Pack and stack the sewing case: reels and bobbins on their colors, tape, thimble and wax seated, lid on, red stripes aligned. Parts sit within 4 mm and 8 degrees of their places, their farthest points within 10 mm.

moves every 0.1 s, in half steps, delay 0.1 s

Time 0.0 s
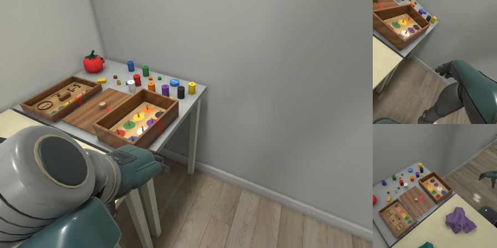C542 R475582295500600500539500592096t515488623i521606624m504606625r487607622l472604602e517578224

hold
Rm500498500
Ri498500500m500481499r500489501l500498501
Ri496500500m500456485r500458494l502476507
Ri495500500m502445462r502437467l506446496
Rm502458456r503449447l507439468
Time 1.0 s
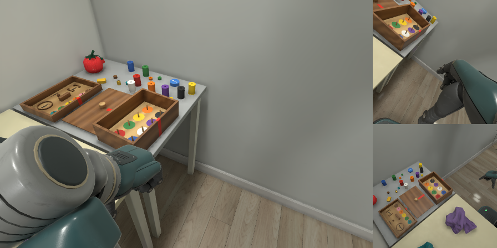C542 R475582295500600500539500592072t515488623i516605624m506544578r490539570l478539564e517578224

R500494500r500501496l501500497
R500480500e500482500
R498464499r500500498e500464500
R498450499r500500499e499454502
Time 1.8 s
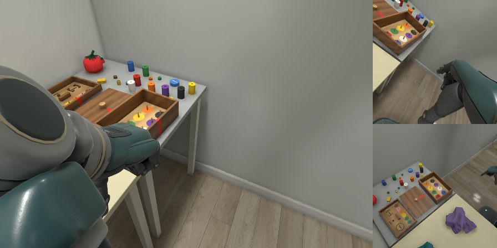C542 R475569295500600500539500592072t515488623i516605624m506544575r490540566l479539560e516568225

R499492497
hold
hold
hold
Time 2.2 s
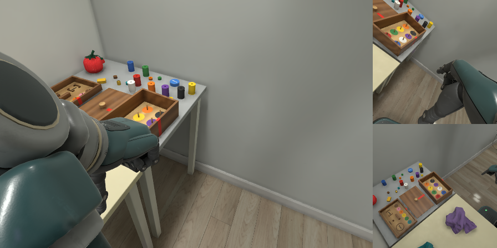C542 R475568295500600500539500592072t515488623i516605624m506544575r490540566l479539560e517563224

hold
R500498500
R505500504502504501500
R511504509505510504500
R522506515510516508500e504502484
R532508522515524511500e505504476
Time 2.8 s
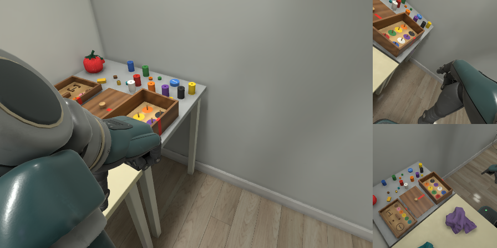C542 R476568296499600501541499591072t515488623i516605624m506544575r490540566l479539560e517563223

R542510528519530512500e506504470
R554514531523536512500e508502464
R568514534527540513500e511502457
R584516532533544514500e516500450
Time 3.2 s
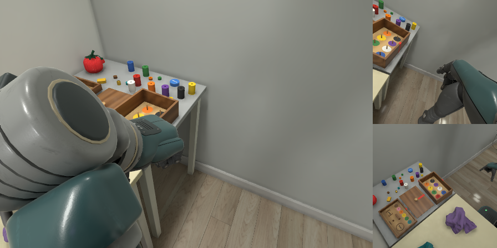C542 R484570302492599514559493580072t515488623i516605624m506544575r490540566l479539560e518564217

R598514529538546513500e516500444
R611512524541548510500e518498440
R623506516546546508500e518494436
R631502506552542506500e521490428
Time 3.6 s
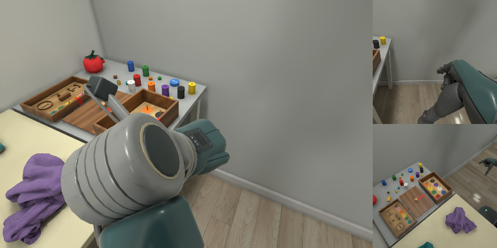C542 R504572310491591541582483554072t515488623i516605624m506544575r490540566l479539560e522564207

R636496495553536502500e523486423
R636488484555528499500e523482423
R633476477556518495500e524478421
R622466472554506490500e525474424
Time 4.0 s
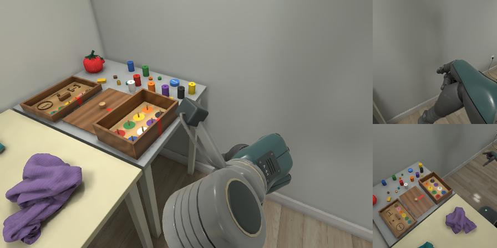C542 R532571312502570572593473523072t515488623i516606624m506544575r490540566l479539560e526562192

R604458469548496483500e522472431
R585456472537484478500e515472441
R566460475526476474500e509476452
R552470478512470470500e507478462
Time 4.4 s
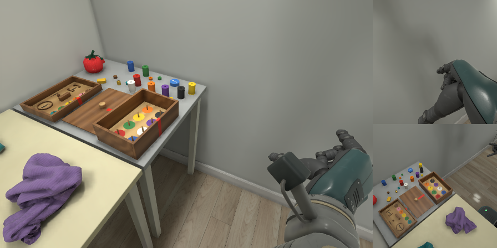C542 R555562307505542591590458514072t515488623i516605624m506544575r490540566l479539560e531556178

R541484480500468468500e503482471
R535500478488468467500e500486478
R535520473474470468500
R539536464465474470500e498490484
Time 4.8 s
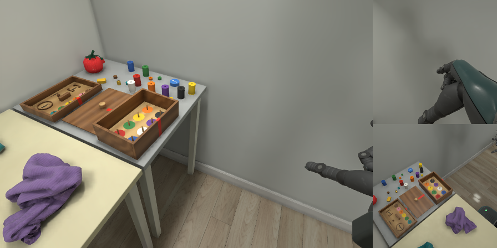C542 R564559302493540591574440532072t515488623i516605624m506544575r490540566l479539560e532552171

R543550453457480474500e505488483
R552562441451486478500
R559568429446492484500
R563568415444498488500
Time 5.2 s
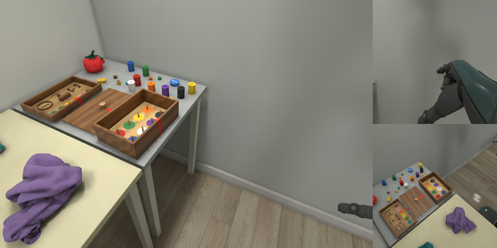C542 R574570292490566575555441559072t515488623i516605624m506544575r490540566l479539560e531550168

R565564405443506492500
R563556398446510495500e490494494
R560548397449514498500
R555538397453516498500
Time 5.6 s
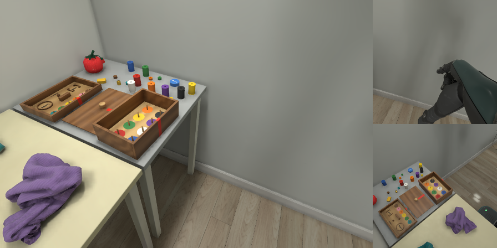C542 R588584271495590544554465577072t515488623i516605624m506544575r490540566l479539560e530548165

R548528403457518500500e495494496
R541518411461518499500e492498499
R531512424468518500500e494500500
R524508436474514500500e499498497
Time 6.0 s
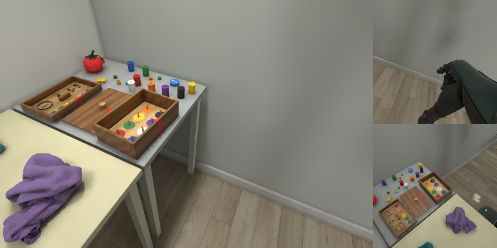C542 R599591250499599515563489577072t515488623i516605624m506544575r490540566l479539560e529547164

R518506451482512501500e499498497
R511502468487508499500
R503502486494504500500
hold
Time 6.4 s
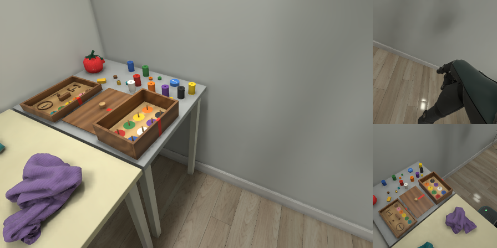C542 R604592238500600501569499572072t515488623i516605624m506544575r490540566l479539560e528546163

hold
hold
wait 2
R497498503
hold
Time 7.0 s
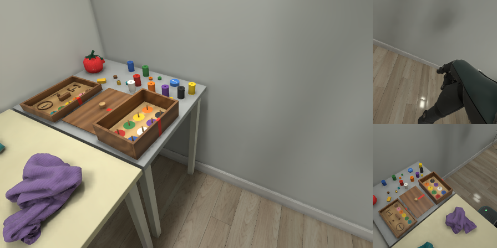C542 R604592237500600500570500572072t515488623i516605624m506544575r490540566l479539560e528546163

hold
hold
B500499501
B502498505
B505495511
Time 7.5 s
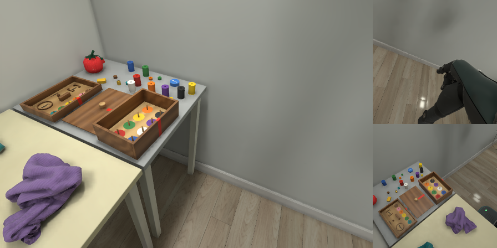C542 R604592238500600500569500572072t515488623i516605624m506544575r490540566l479539560e528546163

B508492518
B511488525
B513486531
B516483537
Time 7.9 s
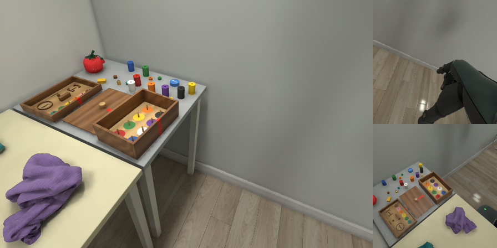C542 R607592246500600500565500576072t515488623i516605624m506544575r490540566l479539560e534547167

R498500504 B518481543
B521478549
B524476554
B526474559
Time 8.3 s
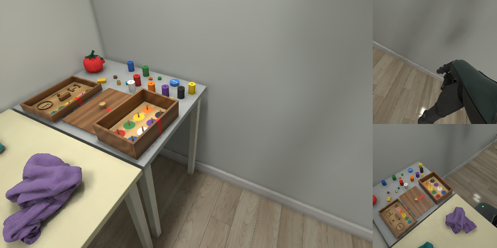C542 R613592264500600500555500583072t515488623i516605624m506544575r490540566l479539560e550547176

B528473563
B530471568
B532469572
B534467577
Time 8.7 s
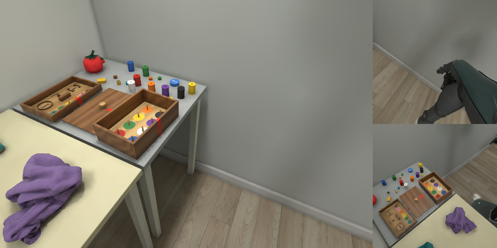C542 R618592293500600500539500592072t515488623i516605624m506544575r490540566l479539560e571547194

B535466580
B537464582
B538463584
B539463587
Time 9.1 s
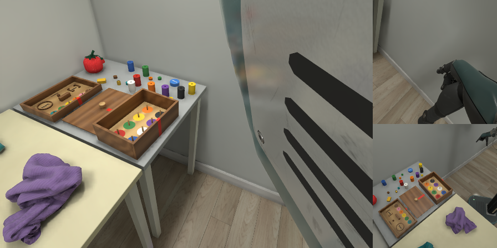C542 R616592329500600500517500599072t515488623i516605624m506544575r490540566l479539560e593547221

B540463589
B540462590
B540462590
B540462590
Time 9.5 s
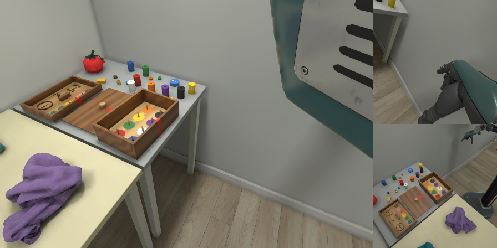C542 R604592367500600500491500600072t515488623i516605624m506544575r490540566l479539560e609547256

B541462589
B540462588
B539462587
B538463586
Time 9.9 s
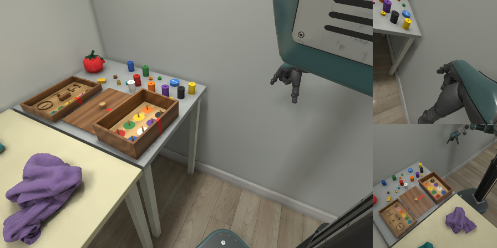C542 R583592401500600500466500594072t515488623i516605624m506544575r490540566l479539560e616547295

B537464584
B536466581
B535467577
B533468574
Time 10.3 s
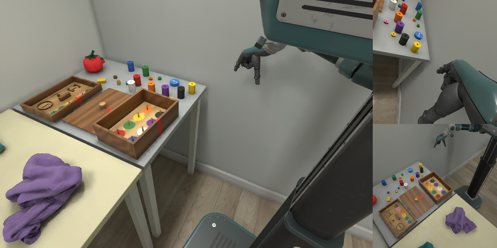C542 R557592427500600500445500583072t515488623i516605624m506544575r490540566l479539560e614547332

B531470570
B528471566
B526473561
B524475556
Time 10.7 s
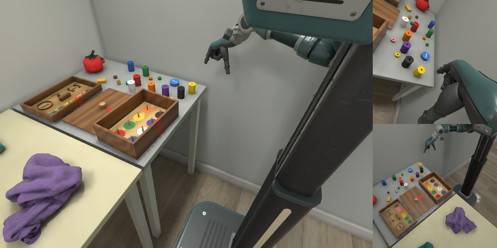C542 R530592443500600500429500571072t515488623i516605624m506544575r490540566l479539560e604547363

B522478550
B520480545
B517483539
B514485533
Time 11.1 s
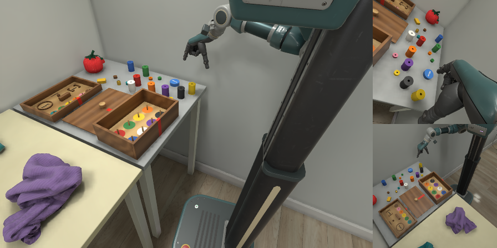C542 R510592451500600500420500560072t515488623i516605624m506544575r490540566l479539560e594547383

B511488527
B509490521
B506494514
B503497507
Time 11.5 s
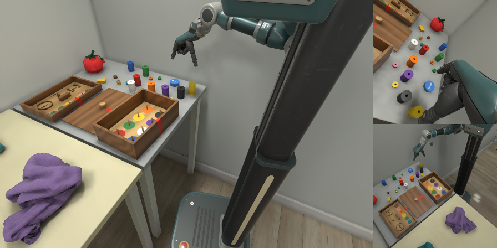C542 R498592454500600500416500554072t515488623i516605624m506544575r490540566l479539560e587547394

hold
hold
hold
hold
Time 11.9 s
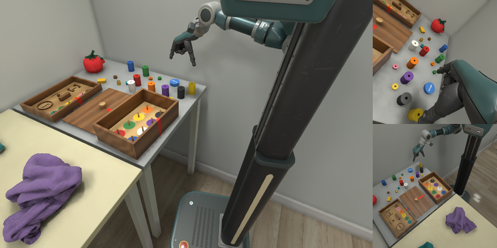C542 R498592454500600500415500553072t515488623i516605624m506544575r490540566l479539560e586547395

hold
hold
hold
R498516495500496500500t500503501i500498501e511490515
